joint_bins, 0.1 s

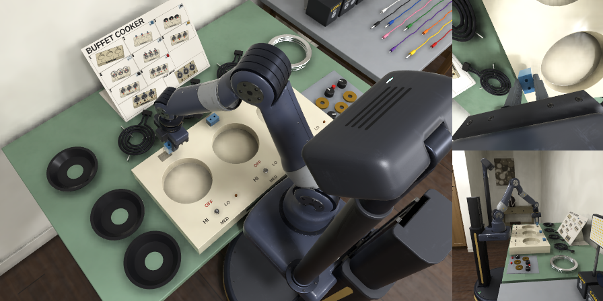R joints -21 37 92 2 43 110, 493 170 138, 11 7 -99, -99 1 -11, 26. Torso joints 530. Base. Camera -62 429 1118, 37 -33 -87, -66 -75 0

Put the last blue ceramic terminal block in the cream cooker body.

125 132 124 127 127 130 36 128 128 128 128
